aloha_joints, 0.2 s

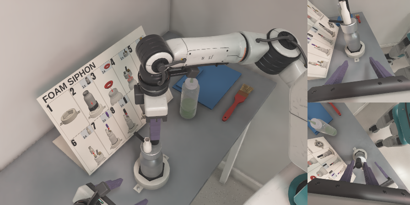R joints 109 -1 -83 69 -74 102 -164, 445 60 235, 0 0 -100, -84 54 0, 36. L joints 17 63 -19 119 -81 68 -45, 403 178 64, 16 -71 -69, -98 -22 0, 86. Torso joints 378. Base. Camera 77 333 909, 51 -37 -78, -60 -80 -1
[0.295, 1.104, -0.332, 2.081, -1.413, 1.180, -0.788, 0.67, 1.898, -0.020, -1.451, 1.211, -1.299, 1.782, -2.861, 0.28, 0.378, 0.000, 0.000, 0.000]

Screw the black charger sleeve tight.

[0.295, 1.104, -0.332, 2.081, -1.413, 1.180, -0.788, 0.67, 1.899, -0.020, -1.451, 1.210, -1.298, 1.782, -2.856, 0.00, 0.378, 0.000, 0.000, 0.000]
